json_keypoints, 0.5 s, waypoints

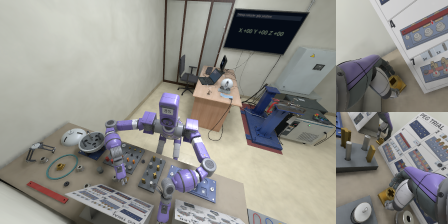R 500 -248 39, 0 0 -100, 85 53 0, 43, tips 15 19 124, 23 77 125, 6 77 125, -10 40 65. L 658 68 38, 0 0 -100, -100 -4 0, 43, tips 15 -19 124, 24 -77 125, 6 -77 125, -10 -40 65. Base. Camera 825 91 1000, -77 -12 -63, -19 98 6
{"right": {"points": [500.4, -247.7, 158.6, 473.7, -264.6, 38.6, 527.1, -231.2, 38.6], "thumb": [15.0, 19.2, 123.8], "index": [23.5, 77.0, 125.4], "middle": [6.3, 77.2, 124.7], "ring": [-10.2, 40.2, 65.5]}, "left": {"points": [658.6, 68.9, 158.2, 627.0, 67.0, 38.2, 689.9, 69.8, 38.1], "thumb": [15.1, -19.2, 123.8], "index": [23.7, -77.1, 125.4], "middle": [6.2, -77.3, 124.6], "ring": [-9.8, -40.3, 65.1]}, "base": [0.0, 0.0, 0.000]}

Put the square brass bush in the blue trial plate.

{"right": {"points": [500.0, -247.8, 149.6, 476.1, -263.0, 29.6, 524.2, -232.9, 29.7], "thumb": [14.9, 23.2, 123.9], "index": [23.5, 69.8, 125.4], "middle": [5.8, 70.4, 124.8], "ring": [-10.2, 40.4, 66.2]}, "left": {"points": [658.5, 68.9, 149.7, 630.1, 67.1, 29.7, 686.9, 69.6, 29.7], "thumb": [15.0, -23.2, 123.9], "index": [23.7, -69.8, 125.4], "middle": [6.7, -70.4, 124.8], "ring": [-9.9, -40.3, 65.3]}, "base": [-0.1, 0.0, 0.000]}
